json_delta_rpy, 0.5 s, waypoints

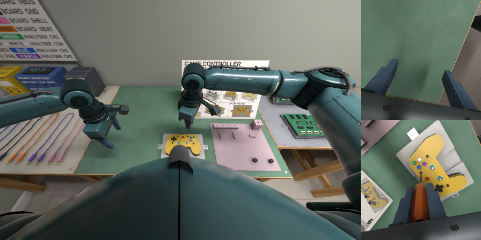R 400 -40 140, 0 -1 -100, -91 42 0, 19. L 349 256 128, 0 0 -100, -100 2 0, 74. Base. Head 0 52. Camera 105 -1 535, 62 0 -78, -1 -100 0

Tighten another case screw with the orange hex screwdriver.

{"right": {"position": {"x": 0.2, "y": 0.2, "z": -9.4}, "rotation": {"roll": 0.0, "pitch": 0.0, "yaw": 0.1}, "grip": 0.00}, "left": {"position": {"x": -0.1, "y": -0.1, "z": 0.1}}, "base": {"forward": 0.1, "left": 0.0, "turn_left": 0.0}}
